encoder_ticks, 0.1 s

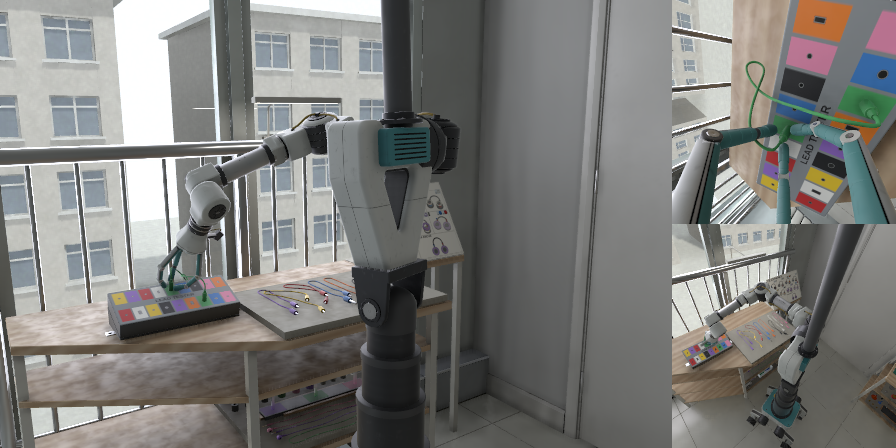R joints 98 13 -113 83 -120 56 116, 689 65 100, 59 8 -81, -72 51 -47, 21, tips 0 -17 199, 14 8 199, -15 8 199. Torso joints 345. Base. Camera -628 870 533, 65 -74 -18, -75 -66 -1
3161,2195,762,2996,679,2684,3363,21,0,-17,199,14,8,199,-15,8,199,345,0,0,2048

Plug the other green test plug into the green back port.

3163,2196,763,3000,679,2686,3364,24,0,-18,199,16,9,200,-17,10,199,345,0,0,2048
